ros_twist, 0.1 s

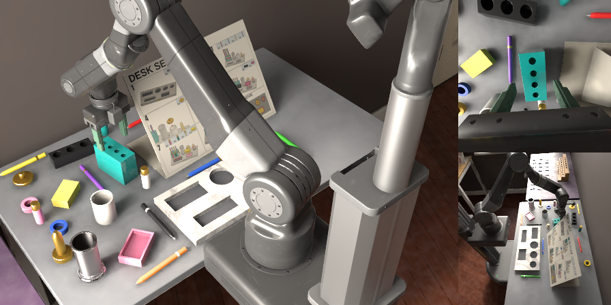R 600 99 923, 0 0 -100, 18 -98 0, 67. Base. Camera -517 577 1926, 59 -45 -67, -62 -78 -2

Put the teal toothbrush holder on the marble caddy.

twist: {linear: {x: 0.004, y: 0.003, z: -0.039}, angular: {x: 0.00, y: 0.00, z: 0.00}}
gripper: {position: 0.067}
cmd_vel: {linear: {x: 0.000, y: 0.000}, angular: {z: 0.00}}
